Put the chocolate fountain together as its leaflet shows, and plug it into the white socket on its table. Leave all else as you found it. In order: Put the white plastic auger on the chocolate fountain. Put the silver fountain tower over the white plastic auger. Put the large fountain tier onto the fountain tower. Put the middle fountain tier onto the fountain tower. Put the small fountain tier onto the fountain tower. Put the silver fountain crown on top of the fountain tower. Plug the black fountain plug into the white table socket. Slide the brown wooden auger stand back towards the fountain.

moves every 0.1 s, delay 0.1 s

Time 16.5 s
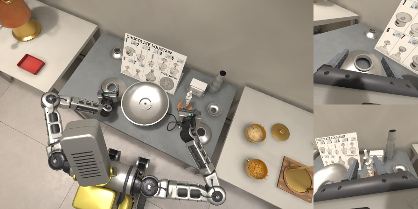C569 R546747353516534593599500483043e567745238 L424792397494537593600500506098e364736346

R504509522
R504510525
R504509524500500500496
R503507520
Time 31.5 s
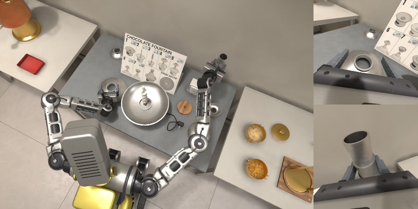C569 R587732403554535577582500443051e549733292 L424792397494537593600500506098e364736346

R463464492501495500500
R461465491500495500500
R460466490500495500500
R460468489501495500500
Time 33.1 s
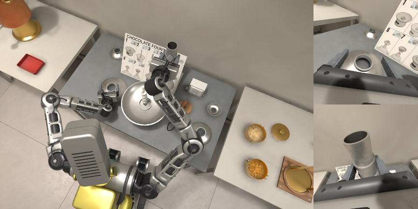C569 R514680379534534588593500464051e537704287 L424792397494537593600500506098e364736346

R456483480e481482497
R455490479501498500500e482483497
R456499480500498500500
R465516484500498500500
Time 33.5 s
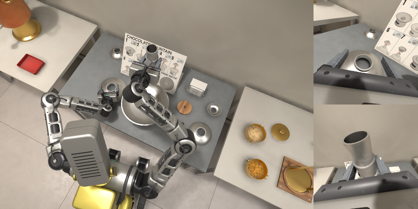C569 R494675370531534589594500467051e528696287 L424792397494537593600500506098e364736346

R476531489
R489539495
R497541499
R500541500
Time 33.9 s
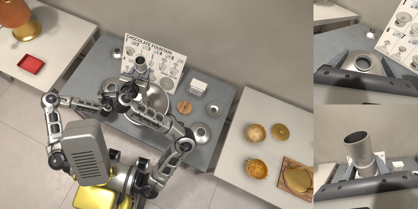C569 R485689366530534589595500469051e528698289 L424792397494537593600500506098e364736346

R500540500
R500540500e510512503
R500539500
R500539500
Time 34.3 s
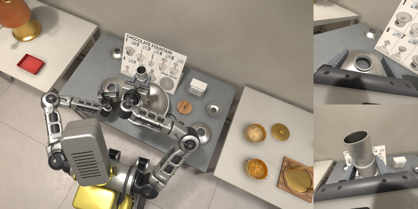C569 R485707367529534589595500469051e534705291 L424792397494537593600500506098e364736346

R500540500
R500540499
R500539499
R500537500
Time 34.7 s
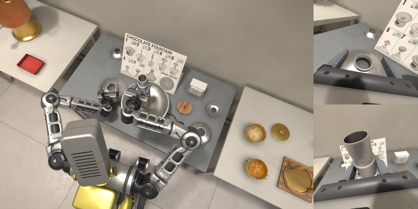C569 R485725366529534589595500469051e537711294 L424792397494537593600500506098e364736346

R500533500
R500524499
R500515499
R499506499
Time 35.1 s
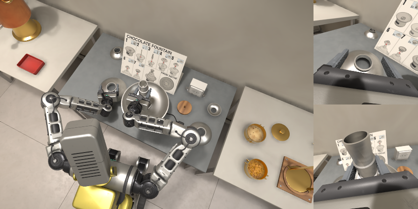C569 R485738366530534589595500469051e538718296 L424792397494537593600500506098e364736346

hold
R500499500
R500499500
hold
R500500500
R501501500
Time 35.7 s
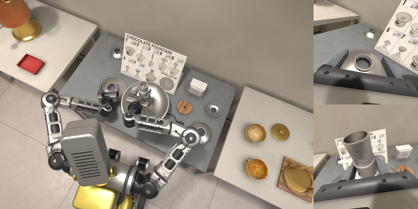C569 R485740366530534589595500469051e538718297 L424792397494537593600500506098e364736346

R501502500
R500503499
R500505499
R500505500
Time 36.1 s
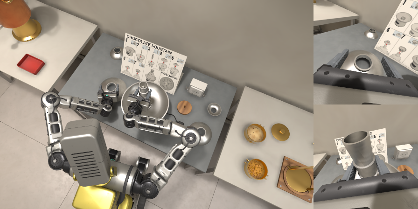C569 R485741366529534589595500469051e538719297 L424792397494537593600500506098e364736346

R500504500
R499504499
R499505499
R500505500
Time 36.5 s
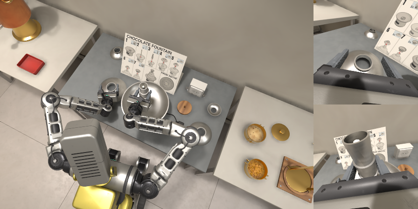C569 R485744366530534589595500469051e539720298 L424792397494537593600500506098e364736346

R500505500
R500505500
R500505500
R500505499
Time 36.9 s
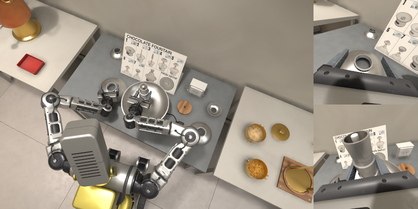C569 R485746367529534589595500469051e539721298 L424792397494537593600500506098e364736346

R500504500
R500503500e499498500
R500503500
R500503500
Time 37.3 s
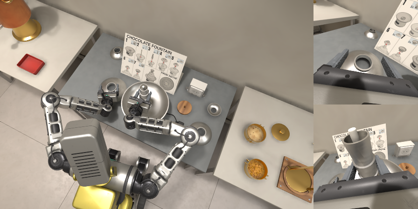C569 R485748367530534589595500469051e538722299 L424792397494537593600500506098e364736346

R500499500
hold
hold
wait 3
R500499500500500500526 L500504501
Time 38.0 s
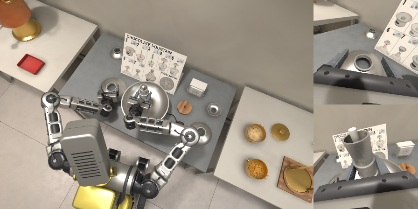C569 R485748367529534589595500469051e538722298 L424792397494537593600500506098e364736346

L501510503
L501516506
L501519508500500500497
L500518508e503515502
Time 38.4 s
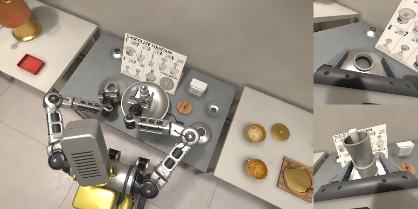C569 R485748367529534589595500469077e538722298 L424797399494537593600500507097e366738346

R500501499 L499514507500500500494e496518500
R498499494 L499511506
R496497488500499500500 L500508504
R494495481500498500500 L500504502
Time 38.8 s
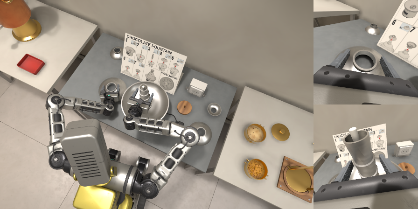C569 R485747365529534589595500469077e538722298 L424803402494537593600500507089e366745347

R494495476 L500502501500500500460
R497496469 L500500500500500500460
R504499465499501501504e505489492 L500500500500500500490
R522506470497507501500e509483484 L500500500500500500490
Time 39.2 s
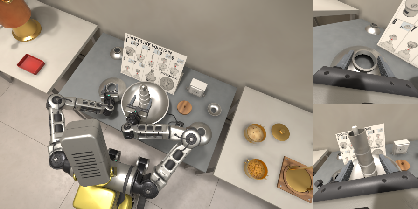C569 R483746353528534590596500470077e539720296 L424804402494537593600500507070e366746347

R539514479495513501503e513483477 L500500500500500500490
R548519488495515501500e518496477
R550520493496515501500e521509480
R550520495497515501500e522515482
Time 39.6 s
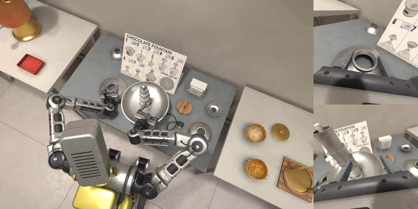C569 R500752344543540581589500453084e545715288 L424804402494537593600500507070e367745347

R549520495498515501504e521517482 L500499500
R548520493499514501500e520517480 L500496500
R547521490499514500500e519517479 L500492500
R546521487499513500500e517517477 L500486500
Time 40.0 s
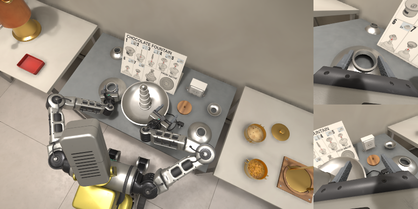C569 R522761341559543569576500435088e555722279 L424803402494537593600500507070e366745347

R546521485500513499500 L500484500
R544522482501513499500 L501485500
R542523480501513499503 L500490500
R540524478501512498500
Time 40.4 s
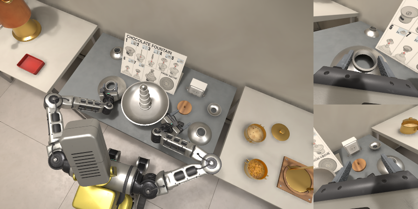C569 R542771334572542556562499421088e562730268 L424798402494537593600500507070e365742346

R539525476501511498500
R536528477502510499500
R533529480502508499500
R527528486501506499500e503517482
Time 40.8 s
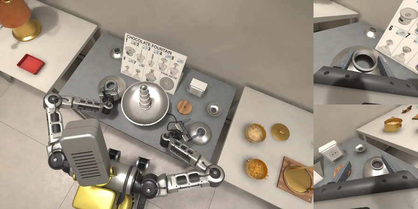C569 R559783324581539544548500412091e566739256 L424797402494537593600500507070e365741346

R520525491501504499500e502517488
R514519495500502499500e501512492 L500499500
R509512497500501500500
R504506499500501500500
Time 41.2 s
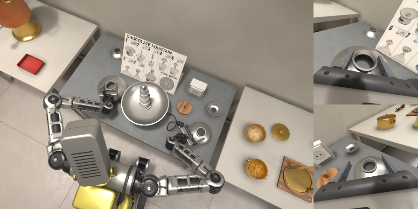C569 R567793320584538540543500410091e567746249 L424797402494537593600500507070e365741346

hold
hold
hold
L501493500
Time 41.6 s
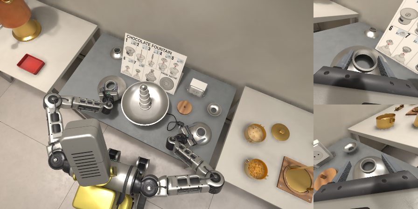C569 R568794320584538539543500410091e567746249 L424797402494537593600500507070e365741346

L502485500500501500500
L503474499
L504466499500501500500
L507457498500502500500
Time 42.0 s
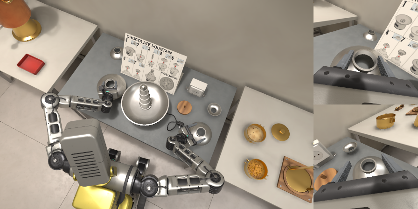C569 R568793320584538539543500410091e567746249 L425789402495537593600500506070e363738345

L509451497500503500500
L512449495
L516450493501502500500e503473494
L519451490501503500500
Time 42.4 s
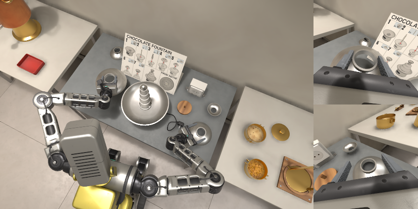C569 R568793320584538539543500410091e567746249 L430767400498538593600500502070e361728343

L520452489501503500500
L522454488500503500500
L524454486500503500500
L524454485500504500500
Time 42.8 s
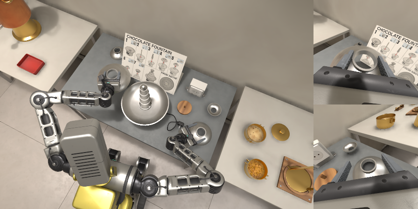C569 R568793320584538539543500410091e567746249 L439746395502538593600500498070e365717340

L524455485501504500500
L524456485501503500500e518477491
L525456484500503500500e519476489
L525456483500503500500
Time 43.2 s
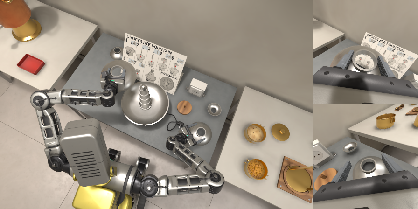C569 R568793320584538539543500410091e567746249 L450727388507537593600501493070e372708337

L524456483501503499500
L525457482501503499500
L525457482500503500500
L526458481500503500500
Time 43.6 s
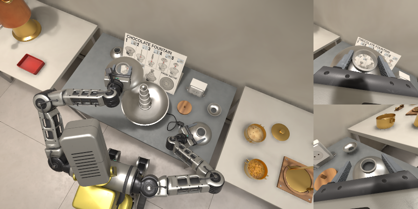C569 R568793320584538539543500410091e567746249 L461707380511537592599500488070e382699332

L527459480501503500500
L531465477501502500500
L533475476501502500500e533487480
L531501479501502500500
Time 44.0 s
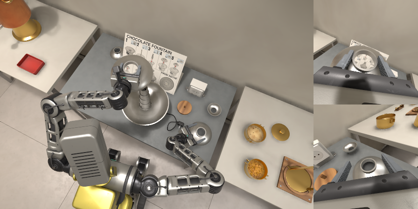C569 R568793320584538539543500410091e567746249 L474691370514538592599500484070e395692325

L525528485
L516544492
L509548496
L504546498
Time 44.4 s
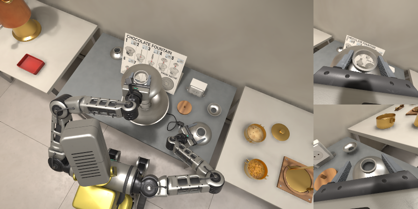C569 R568794320584538539543500410091e567746249 L483704364516537592599500483070e404693323

L502543499e503510509
L501541499e503509508
L500541500e504511509
L500542500
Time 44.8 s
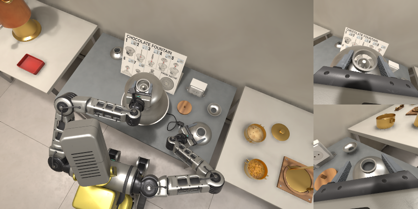C569 R568793320584538540543500410091e567746249 L484723364516537592599500483070e405698328

L500540500
L500537500
L500534500
L500526500
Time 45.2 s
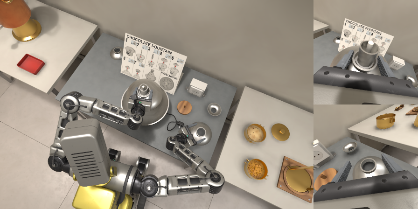C569 R568793320584538539543500410091e567746249 L484741364516537592599500483070e407704332

L500516500
L499507499
hold
hold
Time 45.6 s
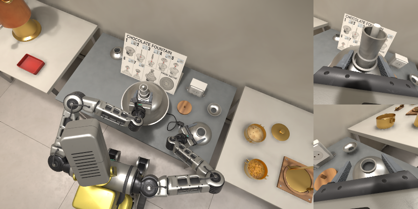C569 R568793320584538539543500410091e567746249 L484747364516537592599500483070e409708334

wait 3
L501500501
L501501501499500500500
L501504500
L500505499
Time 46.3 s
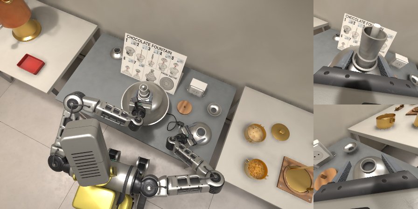C569 R568793320584538539543500410091e567746249 L484748364516538591599500483070e409708334

L500505499
L500505500
L500505500
L500505500
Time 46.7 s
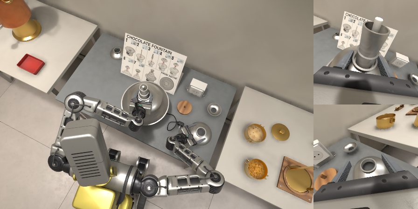C569 R568793320584538539543500410091e567746249 L485750364516538591599500483070e409709335

L500506500
L500506500
L500505500
L500505500
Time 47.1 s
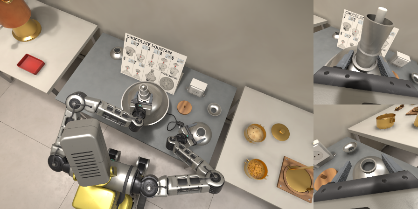C569 R568793320584538539543500410091e567746249 L484753364516538591599500483070e410710335

L500505500
L500505500
L500505500
L500505500
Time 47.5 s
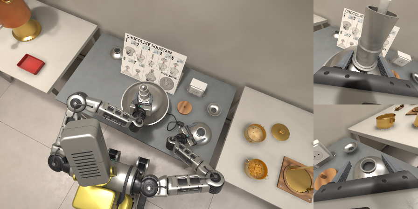C569 R568793320584538539543500410091e567746249 L485755364516538591599500483070e411711336

L500506500
L500506500
L500505500e503499498
L500505500
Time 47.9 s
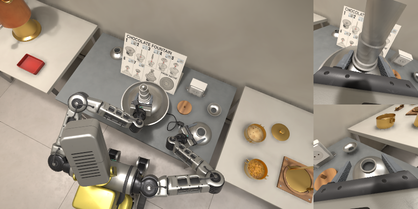C569 R568793320584538539543500410091e567746249 L485758364516538591599500483070e411713336

L500505500
L500505500
L500505500
L500505500
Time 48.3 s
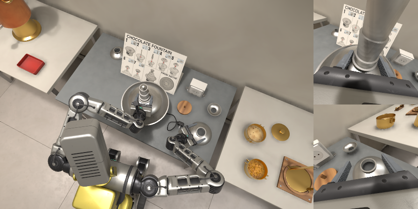C569 R568793320584538539543500410091e567746249 L484760364516538591599500483070e412713336

L500505500
L500504500
L500504500
L500504500
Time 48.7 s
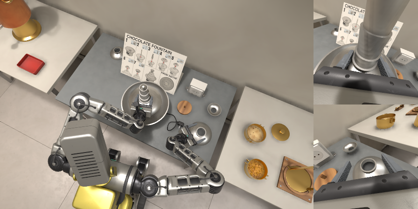C569 R568793320584538539543500410091e567746249 L484762364516538591599500483070e413714336

L500503500
L500500500500500500500
hold
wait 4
L500500500500500500520
